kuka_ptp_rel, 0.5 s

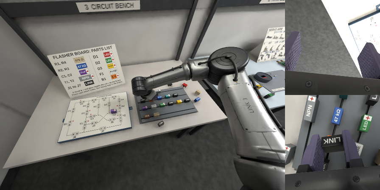R joints 107 31 -122 103 79 -96 -33, 538 -251 84, 12 -59 -80, -98 -19 0, 32. L joints 116 62 -100 85 101 -104 64, 526 452 264, 0 0 -100, 64 -77 0, 94. Torso joints 232. Base. Head -25 52. Camera 228 -32 555, 56 -26 -79, -42 -91 0

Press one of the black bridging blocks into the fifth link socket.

R: PTP_REL {A1 0.66, A2 -20.55, A3 -3.89, A4 8.13, A5 -21.12, A6 -1.64, A7 -4.07}
R: GRIP(0.0)
L: PTP_REL {A1 -0.06, A2 0.02, A3 -0.02, A4 0.03, A5 -0.03, A6 0.08, A7 0.00}
